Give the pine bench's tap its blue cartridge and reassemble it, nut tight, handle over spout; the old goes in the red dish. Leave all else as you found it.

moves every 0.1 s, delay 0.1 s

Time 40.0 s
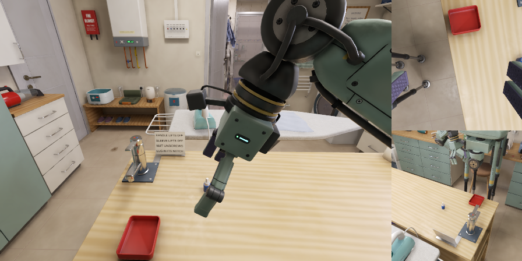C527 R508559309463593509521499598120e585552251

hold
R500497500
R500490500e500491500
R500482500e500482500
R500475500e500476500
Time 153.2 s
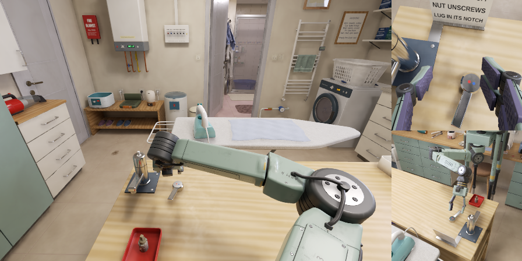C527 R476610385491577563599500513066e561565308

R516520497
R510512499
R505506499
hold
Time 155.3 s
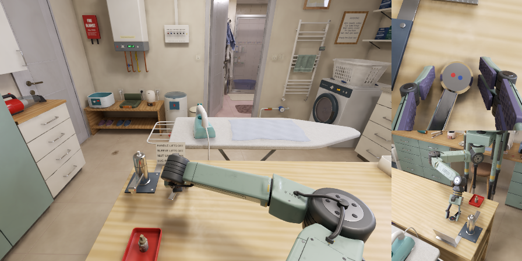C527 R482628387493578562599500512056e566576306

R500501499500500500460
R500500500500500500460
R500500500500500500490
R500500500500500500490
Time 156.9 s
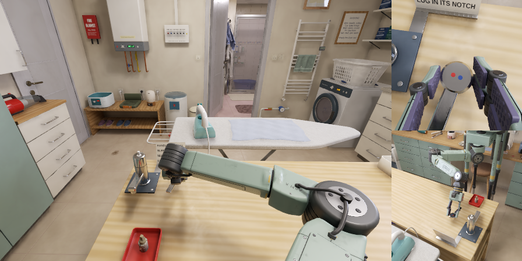C527 R479617387492578562599500514044e564571307

R468453507500494500500
R467451508500493500500
R467452508500493500500
R464457508501493500500
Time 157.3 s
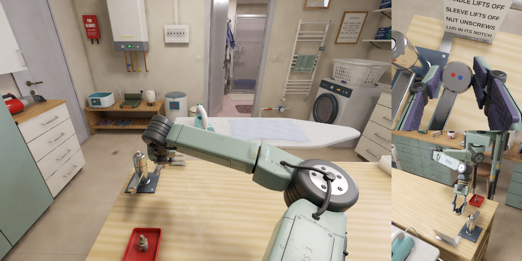C527 R467598390487578561598499522044e555561312

R462465508501493500500
R462478508501494500500
R466491508500495501500
R476504506
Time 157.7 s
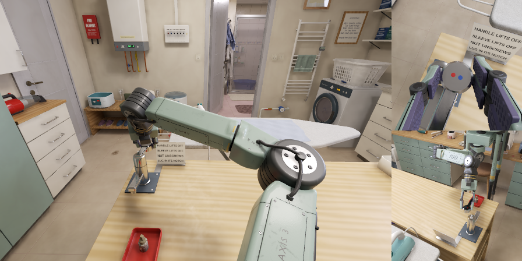C527 R452584393481578559595499531044e543555318

R486511503500498500500
R494512501501499500500
R498508500
hold
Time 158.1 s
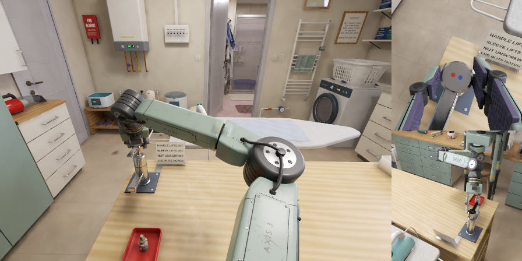C527 R444587395479578559594499534044e538556321

hold
R500500500
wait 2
R500501500
R500502500500501500500
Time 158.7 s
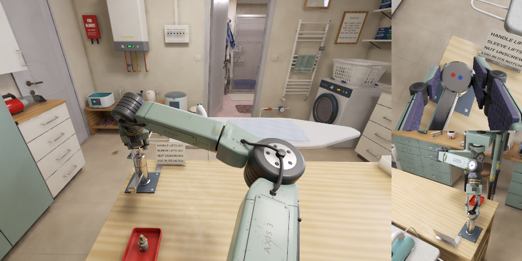C527 R444588395479578559594500534044e538557321

R500504500
R500505499
R500505499
R500505500
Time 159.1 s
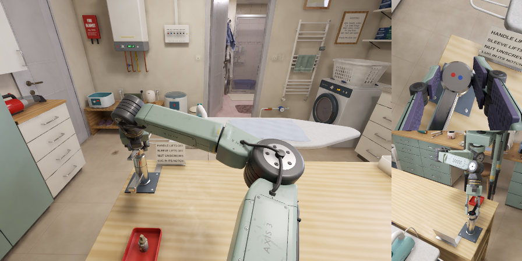C527 R444589395480578559594499533044e538557322

R500506500
R500507500
R500506500
R500504500
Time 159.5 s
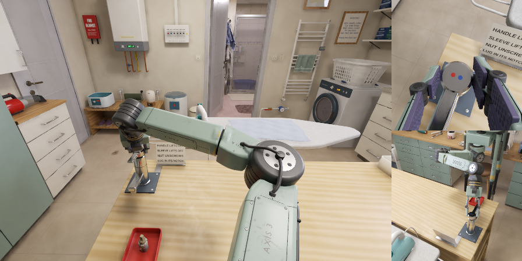C527 R444592395479578559594500533044e538558322

hold
R500501500500500500522
hold
hold
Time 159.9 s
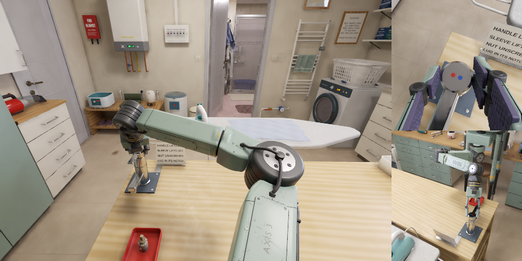C527 R444593395479578559594500533046e538559322

hold
hold
hold
hold
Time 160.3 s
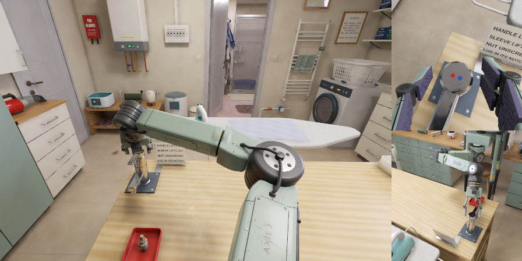C527 R444593395479578559594500533066e538559322

hold
R501495499
R501489497
R502479494
R503473490
R506471484
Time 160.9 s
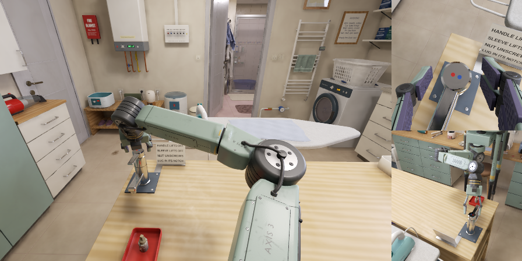C527 R445589394479578559594499533066e539557321

R508473477500501500524
R510479471
R511483468499500500500e514503493
R511487471e513508495
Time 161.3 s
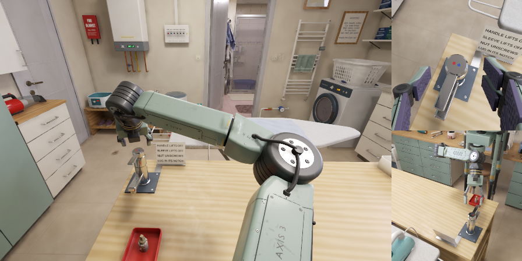C527 R448578385480578560595500533074e542551317

R509491477e510504495
R505493484
R503496490
R501499496
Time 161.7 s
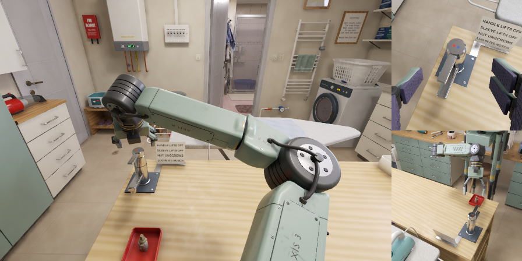C527 R451573375479578559594500533090e547552314

hold
R500500500
hold
hold
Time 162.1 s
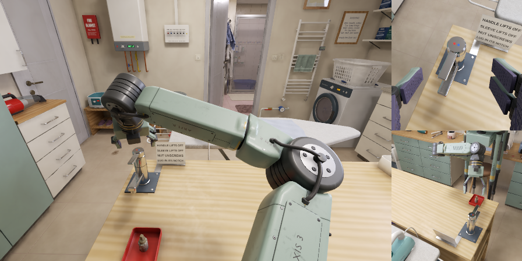C527 R452573374479578559594500533090e547552314

hold
hold
hold
hold
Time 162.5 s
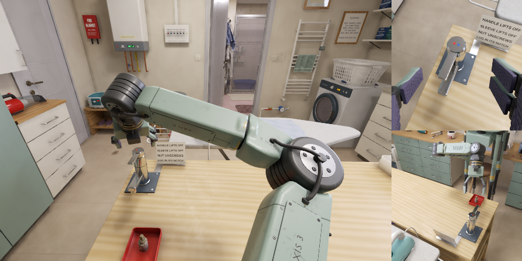C527 R452573374480578559594500533090e547552314

hold
hold
hold
hold
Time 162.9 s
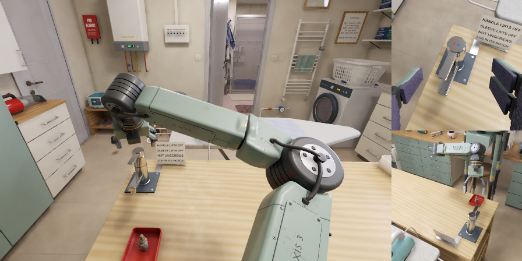C527 R452573374480578559594500533090e547552314

done
